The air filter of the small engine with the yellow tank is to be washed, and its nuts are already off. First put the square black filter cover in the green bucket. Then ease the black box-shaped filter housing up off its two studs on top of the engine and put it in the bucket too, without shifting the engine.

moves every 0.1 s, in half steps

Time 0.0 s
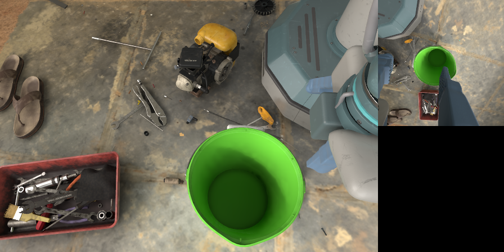C565 R537588276500600501488501401090e552434302

R502498500
R502504500
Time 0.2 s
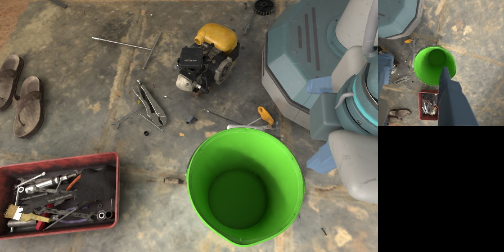C565 R537588276500600501488501401090e552434302

R502518502e500522498
R500534502e500538500
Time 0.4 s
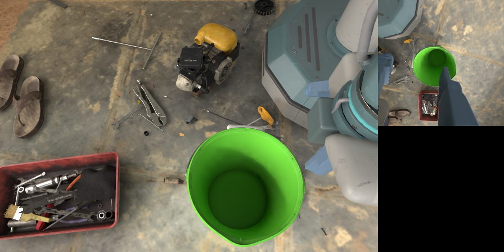C565 R537591276500600501488501401090e552436302

R502542502e500548500
R502540500e500546500
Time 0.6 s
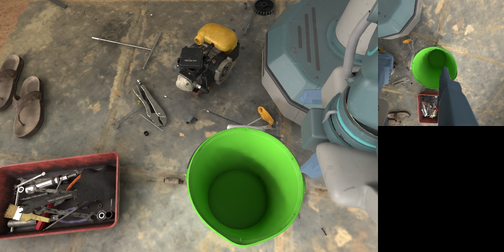C565 R537596276501600501488501401090e552441302

R502532500e502538500
R500518500
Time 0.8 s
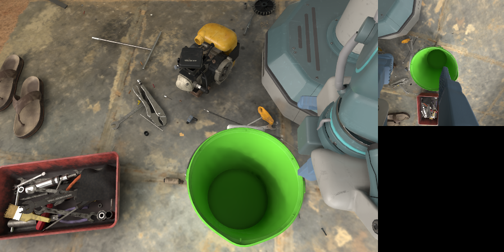C565 R537600276500600501488501401090e552445302

hold
hold
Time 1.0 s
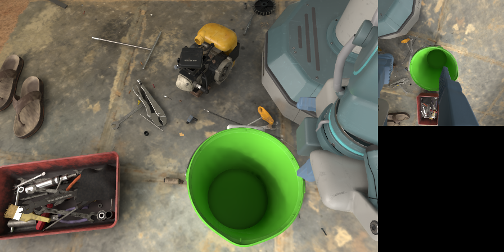C565 R537600276500600501488501401090e552445302

hold
hold
R500500504
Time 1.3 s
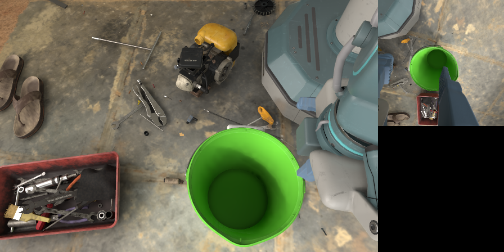C565 R537600276500600501488501401090e552446302

R492508519498500502500
R481516539498498502500
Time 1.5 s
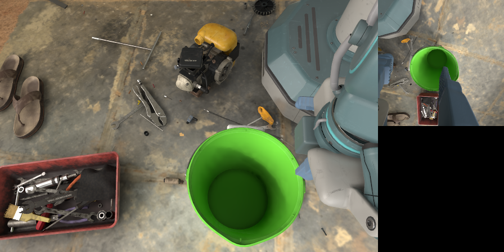C565 R536601277500600500488500401090e551446302

R469528558496498502500
R460536573494498504500
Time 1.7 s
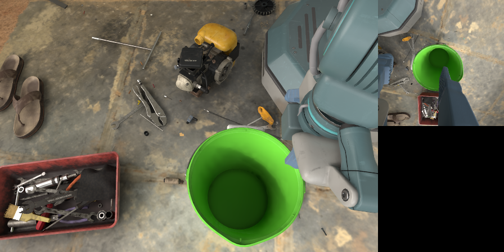C565 R533604283500600499489499401090e547448305

R457542583494498506500
R457542583493498508500
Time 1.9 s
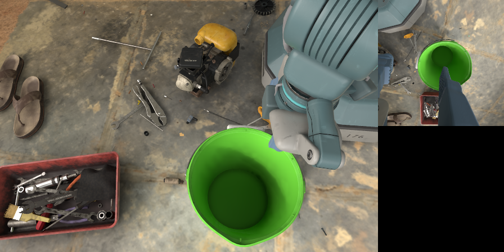C565 R528609292498600497490496401090e541451308

R455542583493498508500
R455542587493500508500
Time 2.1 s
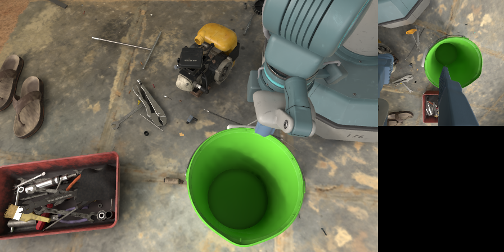C565 R524614301495600494491494401090e534455313

R453542587495502510500
R453540585495502514500
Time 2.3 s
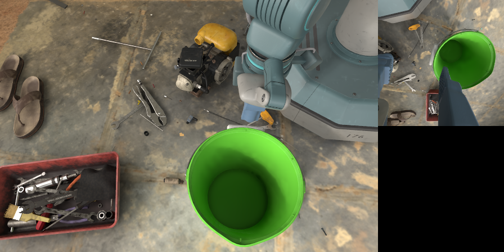C565 R519619310492599492491491401090e527460319

R453540585495502514500
R455542585495502516500
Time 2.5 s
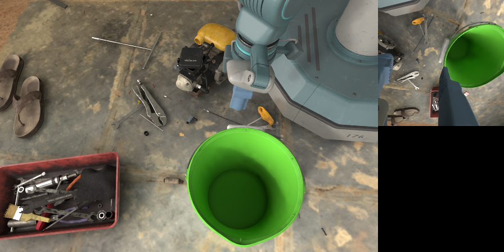C565 R514623319488599489491488401090e521465326

R453542585497502518500
R453542585499504518500
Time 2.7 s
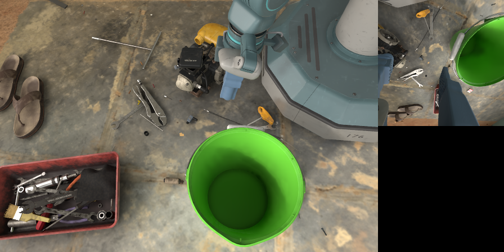C565 R509628328482598488491486401090e515471334

R451540584498504520500
R451540584498504522500
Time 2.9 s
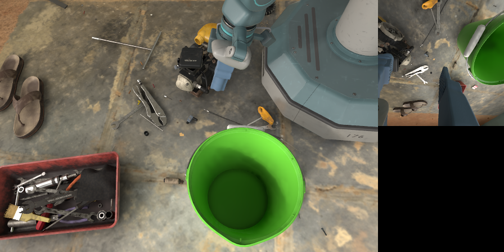C565 R503633337475596487491484402090e511477342

R453540585498504522500
R453542585500506524500
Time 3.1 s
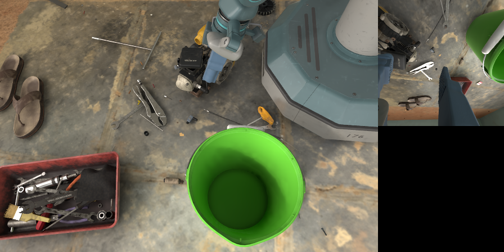C565 R498638347468594486491483402090e507483351

R451540586502506526500
R451538584504504528500
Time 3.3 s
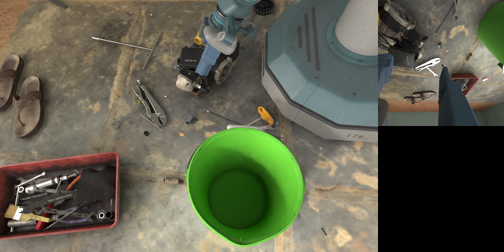C565 R493643356459590487490482402090e506491361

R458532573506504527500
R467526558506504521500
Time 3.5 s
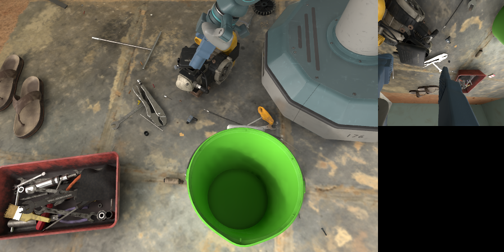C565 R489647364451586489491483402090e505498368

R477518540505502516500
R486510527503502510500
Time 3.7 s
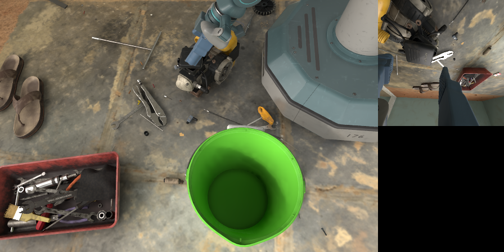C565 R486649369446583491491484402090e506502373

R493502513502502506500
hold
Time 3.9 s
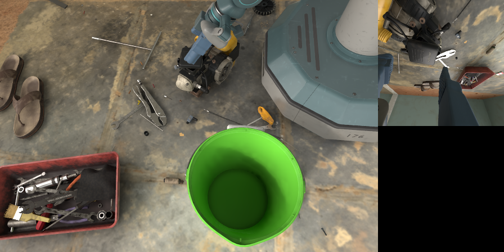C565 R485650370444582492491484402090e506503374

hold
R500498500
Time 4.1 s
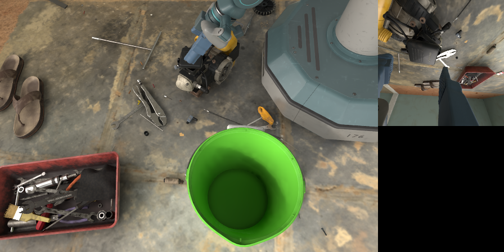C565 R485650371443582492491484402090e506503374

hold
R500498500
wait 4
R500496500
hold
R500496500
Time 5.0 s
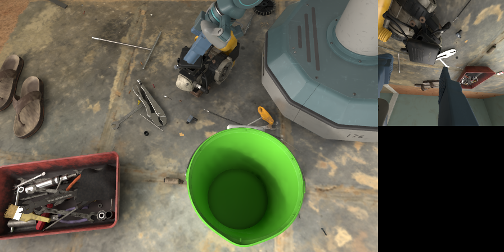C565 R485650370443582492491484402090e506503374

hold
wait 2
R494516506500492500500
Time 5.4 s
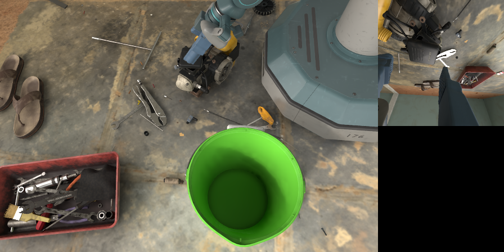C565 R485650370443582492491484402090e506503374

R489536509500486500500
R489540509500488500500
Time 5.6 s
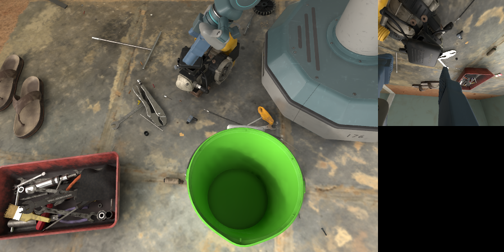C565 R483654371444582489496484401090e507507377

R493530508500494500500
R495524508
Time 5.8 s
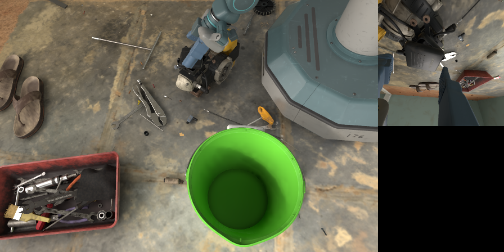C565 R482657372444582488499484401090e508510379

R496518506500498500500
R500510502
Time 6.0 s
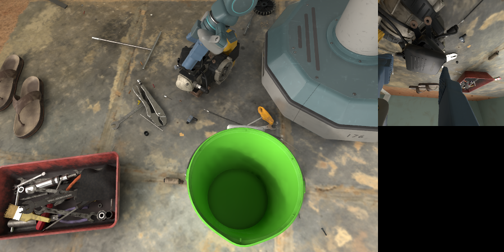C565 R482660373444582487499484401090e509513381

hold
R500498500
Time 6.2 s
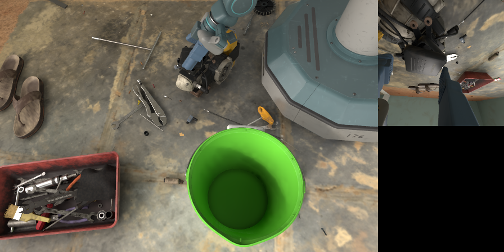C565 R482660373445582487500484401090e509513381

R500496500500500500471
hold
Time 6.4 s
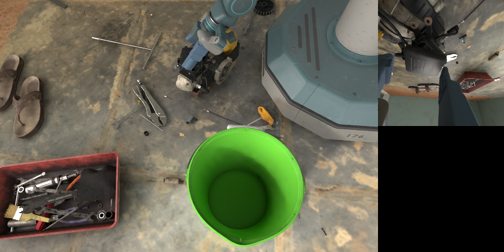C565 R482660373445582487500484401082e509513381

hold
R500498500
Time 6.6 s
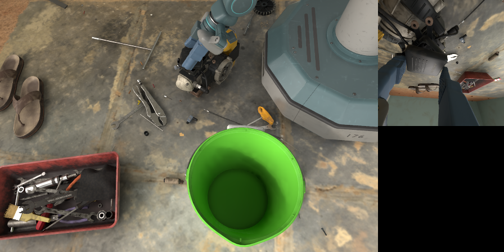C565 R482660373445582487500484401071e509513381

hold
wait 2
R500478500
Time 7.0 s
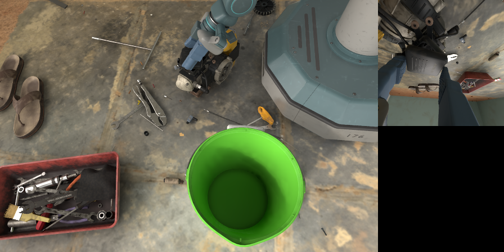C565 R482660373445582488499485401071e509513381

R500454494498500500500
R506438476496500496500
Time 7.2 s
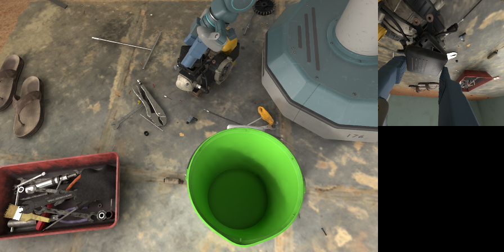C565 R482656372445582487500484401071e507508380

R516434453497498492500
R521440431495498488500
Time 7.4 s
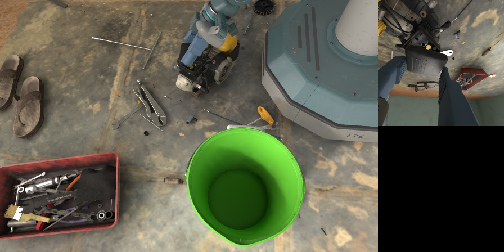C565 R483649368447584486499483401071e505501376

R527452416493496485500
R527458408493496485500
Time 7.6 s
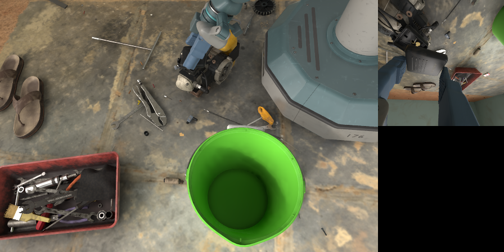C565 R486643359452586483499481402071e505494367

R527458406493498485500
R523460406493498487500
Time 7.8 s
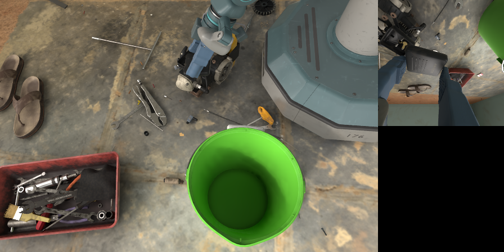C565 R489639349456588481499479402071e506488358

R521462405493496489500
R522466403493498489500
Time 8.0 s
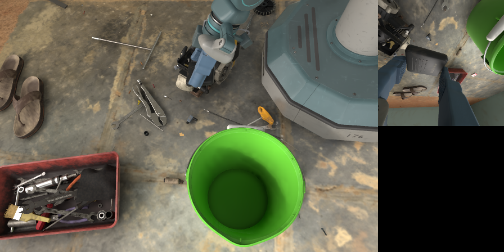C565 R491635338460589479499477403071e508483349

R524468402495498490500
R526472402495498492500
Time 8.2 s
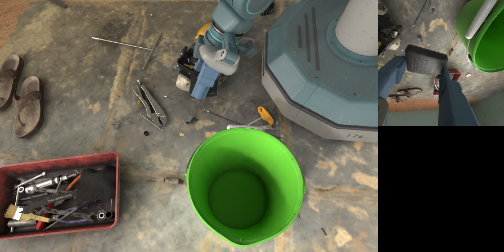C565 R494632328464590477498475403071e512479340

R530476404495498492500
R532480404493500491500
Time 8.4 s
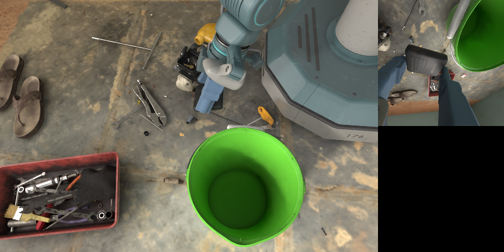C565 R497630317466591476498473404071e517476332

R536484402492500493500
R538486403494498494500
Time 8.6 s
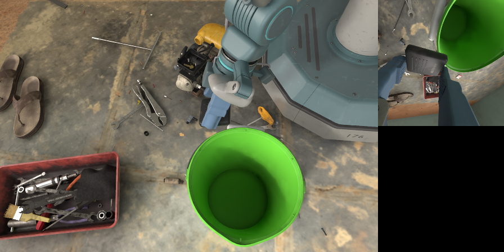C565 R500628306469591474497471404071e522474325

R540490405494500494500
R536492404492502493500
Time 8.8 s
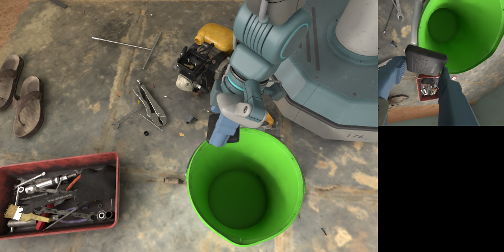C565 R504627296471592472496470405071e527473318

R533496406492502493500
R526496418494502496500
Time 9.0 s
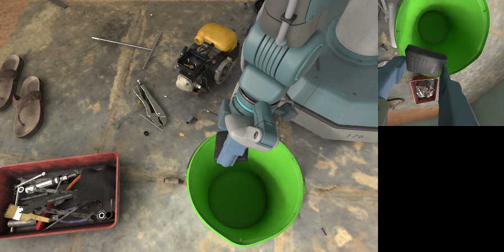C565 R508627285473592470494468406071e533474312

R521496433494502498500
R514496453494502498500
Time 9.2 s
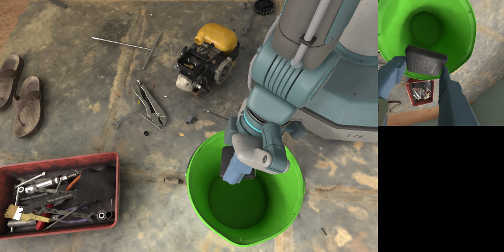C565 R510627278473591469493466406071e536474309

R510496471496500498500
R505496486
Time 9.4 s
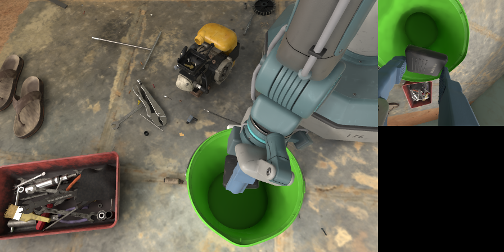C565 R511627274474591468492465407071e538475308

R502496496
hold
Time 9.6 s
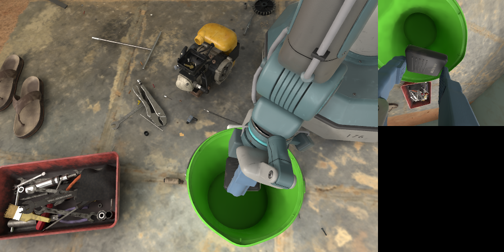C565 R511627274474591468492465407071e538475308

hold
hold
R500518500
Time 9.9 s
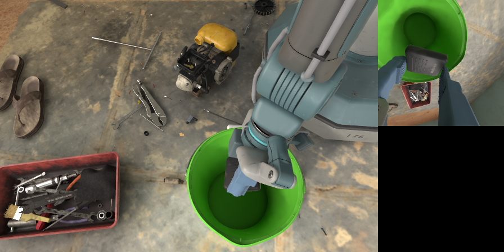C565 R511627274474591468492465407071e538475308

R500544500
R502568500
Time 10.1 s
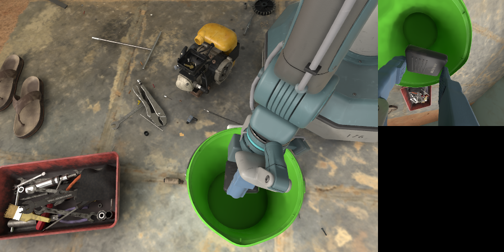C565 R511634273474591468492465407071e538480308

R502582500
R502594502
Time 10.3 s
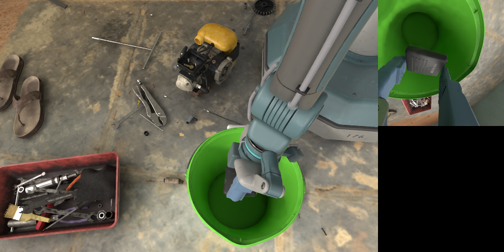C565 R511644273475591468492465407071e539489309

R502598502
R502596502
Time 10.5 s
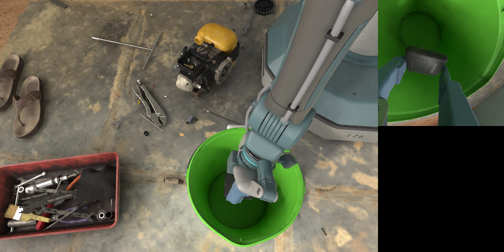C565 R511655273475591468492465407071e541501311

R502592502
R502580502
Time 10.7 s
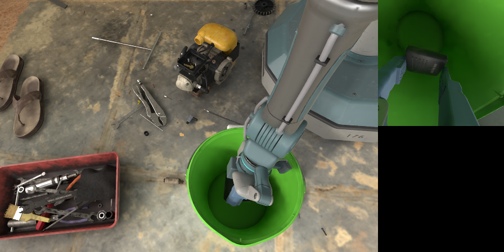C565 R511665274475591468492465407071e544512314

R502564502
R502544500
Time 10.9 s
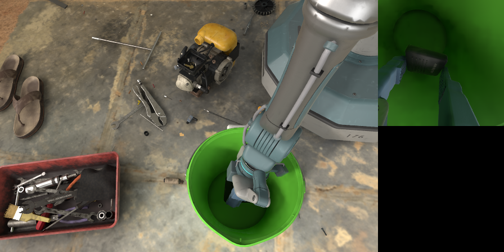C565 R512672274475591468492465407071e546521317

R502526500500500500519
R500510500
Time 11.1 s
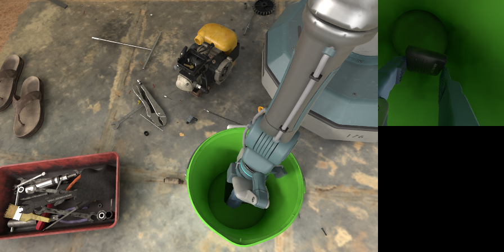C565 R512674273475591468492465407071e548526319

hold
hold
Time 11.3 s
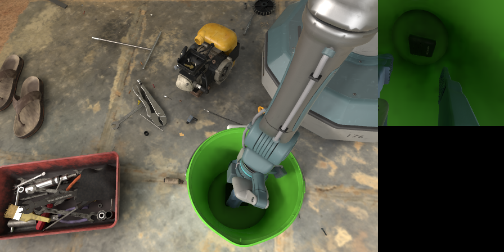C565 R512675274475591468492465407090e548526320

hold
hold
